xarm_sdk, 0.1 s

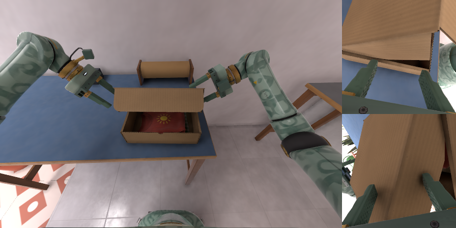R 541 -104 999, -9 83 -55, -16 -55 -82, 72. L 517 235 999, 0 -59 -81, -100 1 -1, 66. Base. Head 0 49. Camera 178 1 1292, 66 0 -75, 0 -100 0
right.set_servo_cartesian([541.2, -104.5, 998.7, -123.8, 10.3, -0.8])
right.set_gripper_position(558)
left.set_servo_cartesian([516.7, 234.7, 999.4, -179.5, -35.8, -90.6])
left.set_gripper_position(513)
base.move(0.0, 0.0, 0.0)
head.move(0.1, 48.7)

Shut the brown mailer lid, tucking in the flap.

right.set_servo_cartesian([541.3, -104.7, 998.7, -123.8, 10.3, -0.8])
left.set_servo_cartesian([499.8, 231.5, 1028.9, -179.0, -29.6, -90.9])
left.set_gripper_position(567)
